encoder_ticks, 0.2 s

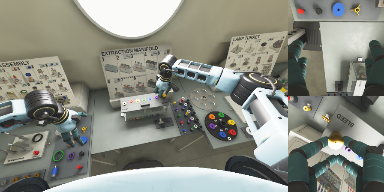R joints 73 34 -88 85 -103 81 103, 513 -150 169, 0 0 -100, -62 78 0, 17, tips 18 -17 130, 19 17 131, -19 6 126, -19 -5 126. L joints 106 84 -124 140 -103 77 62, 314 275 219, 0 -1 -100, 100 10 0, 112, tips 19 66 131, 19 -66 131, -19 -66 131, -19 66 131. Torso joints 828. Base. Head -5 55. Camera 126 -5 717, 57 -5 -82, -9 -100 0
2876,2437,1046,3010,870,2970,3219,17,18,-17,130,19,17,131,-19,6,126,-19,-5,126,3250,3005,639,3637,873,2920,2757,112,19,66,131,19,-66,131,-19,-66,131,-19,66,131,828,0,0,2048,1990,2675

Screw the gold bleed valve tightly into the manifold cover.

2879,2436,1042,3013,872,2970,3150,19,18,-19,130,19,19,131,-19,8,126,-19,-7,126,3250,3005,639,3637,873,2920,2757,112,19,66,132,19,-65,132,-19,-65,132,-19,66,131,828,0,0,2048,1988,2674
